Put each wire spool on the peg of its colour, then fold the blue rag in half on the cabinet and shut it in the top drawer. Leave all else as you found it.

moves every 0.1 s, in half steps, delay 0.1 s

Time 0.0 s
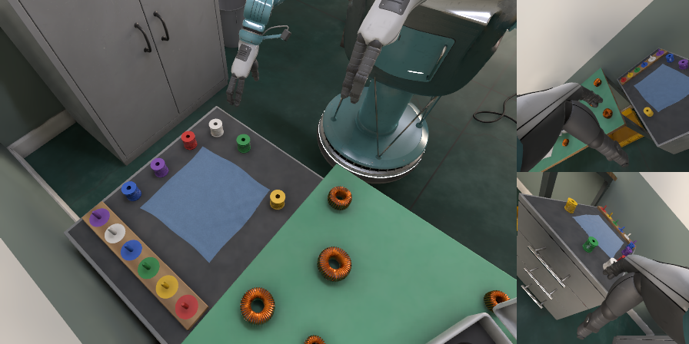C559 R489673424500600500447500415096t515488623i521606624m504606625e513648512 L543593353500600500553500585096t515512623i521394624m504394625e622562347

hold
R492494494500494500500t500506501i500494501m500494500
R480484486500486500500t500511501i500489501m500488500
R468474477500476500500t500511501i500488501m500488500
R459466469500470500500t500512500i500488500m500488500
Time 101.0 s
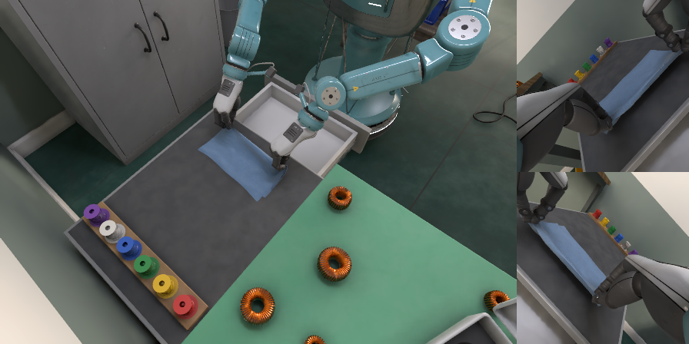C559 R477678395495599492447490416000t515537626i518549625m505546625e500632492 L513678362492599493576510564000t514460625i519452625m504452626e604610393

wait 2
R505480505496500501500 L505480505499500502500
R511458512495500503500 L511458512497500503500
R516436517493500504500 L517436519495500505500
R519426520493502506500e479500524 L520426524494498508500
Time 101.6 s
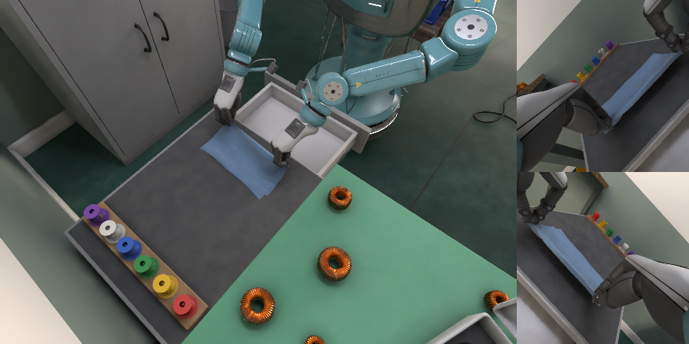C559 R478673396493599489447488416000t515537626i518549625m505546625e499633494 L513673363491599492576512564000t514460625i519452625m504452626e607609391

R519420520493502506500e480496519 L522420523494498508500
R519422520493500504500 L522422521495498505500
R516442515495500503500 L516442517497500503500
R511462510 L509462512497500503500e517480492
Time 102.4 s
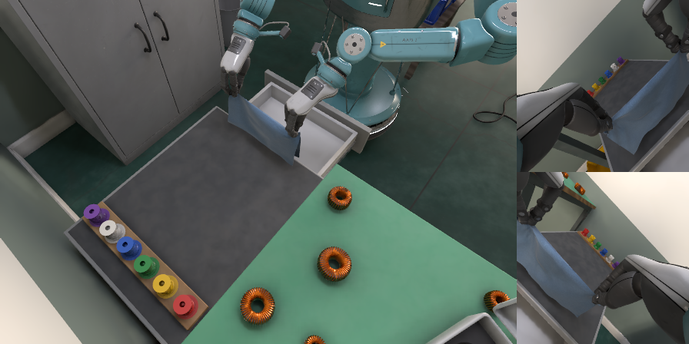C559 R483652401489598483447479418000t515537626i518549625m505546625e494633499 L519652369484598486574521564000t514460625i519452625m504452626e618600387

hold
hold
hold
hold
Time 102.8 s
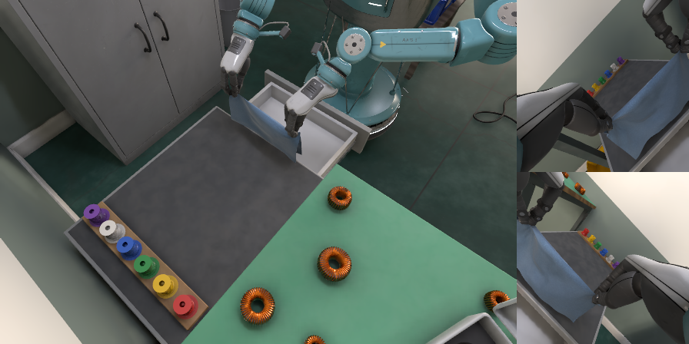C559 R483652401489598483447480418000t515537626i518549625m505546625e495633499 L519652369484598486574521564000t514460625i519452625m504452626e618600387

hold
hold
hold
hold
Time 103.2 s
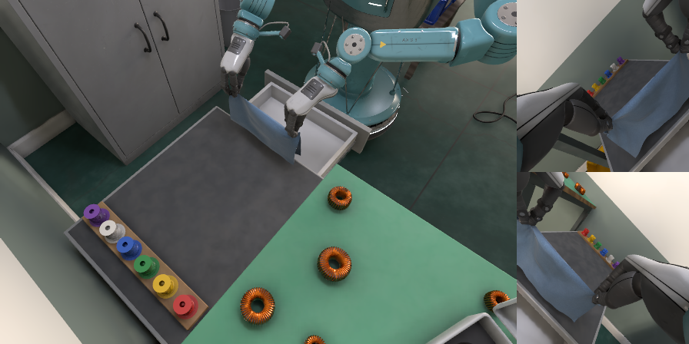C559 R483652401489598483447480418000t515537626i518549625m505546625e495633499 L519652369484598486574521564000t514460625i519452625m504452626e618600387

R511502512 L512500514
R523502525 L523502527
R529506534 L529506534
R529512534 L528514532
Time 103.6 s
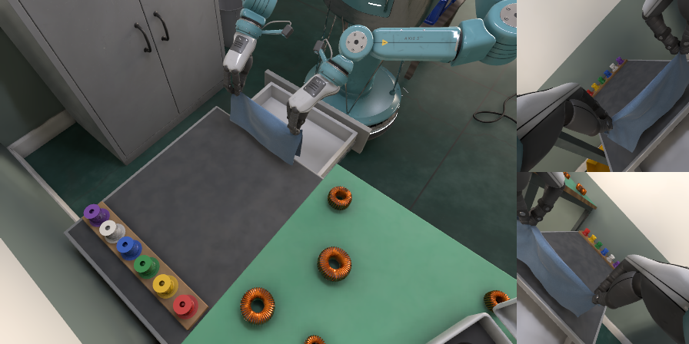C559 R485652404489598483447479418000t515537626i518549625m505546625e495634501 L521652372484598486574521564000t514460625i519452625m504452626e620601386

R520534524 L522534523
R512554514 L514554515
R506570507 L506570509e500530508
R503574505 L503574505e496530509
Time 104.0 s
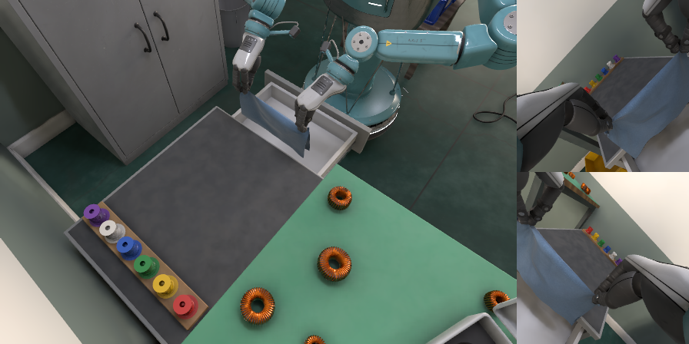C559 R490659409489598483447479418000t515537626i518549625m505546625e496640506 L526659377484598486574521564000t514460625i519452625m504452626e623605387

R505574505 L503574503e497534511
R508572508 L508574508e499538513
R520564522 L520564522
R531554536e514524540 L531554534
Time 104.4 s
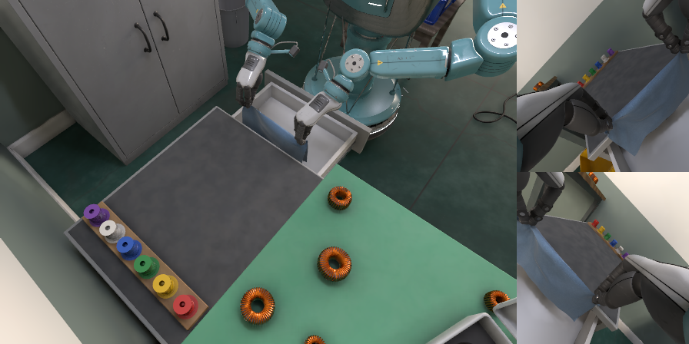C559 R491674410489598483447480418000t515537626i518549625m505546625e500644510 L527674379485598486574521564000t514460625i519452625m504452626e623612389

R537546542e513524544 L537546542
R538544544e517524543 L540544546
R539546544501500498500e518522539 L539546544503500497500
R537546542507500494500 L537546541507500494500
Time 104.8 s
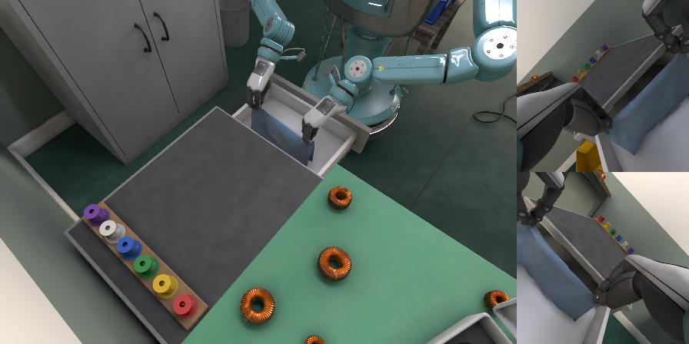C559 R498685419489598483447479418000t515537626i518549625m505546625e503650519 L534685387484598486574521564000t514460625i519452625m504452626e627619392

R532550538513500493500 L531548536510500489500
R528550530516500490500 L526550533513500485500
R527550528519500487500 L524552531514500482500
R526552529521500487500 L524552529516500482500e487506505
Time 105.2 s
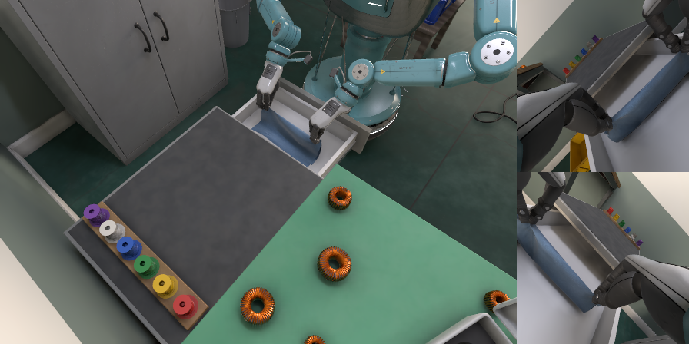C559 R505695427494599490446488417000t515537626i518549625m505546625e506653524 L541695395491599493575511565000t514460625i519452625m504452626e629623394

R523550527521500487500 L523550527516500482500e486504503
R523546525519500487500 L522544523514500482500e486506503
R520536522518500488500 L520536522515500484500e488506503
R516522517514500490500m500496497 L514522517511500487500
